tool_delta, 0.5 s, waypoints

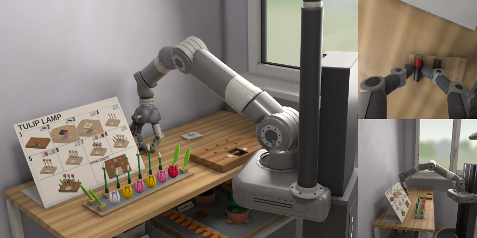R -170 779 1905, -3 99 -12, -85 4 52, 15, tips 0 -21 176, 30 125 157, 0 18 178, -30 125 157. Base. Camera 1608, -2 33 94, 100 6 0

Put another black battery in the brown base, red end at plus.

R500500502500500500485t500506500i500499501m500495501r500500500 B500500500
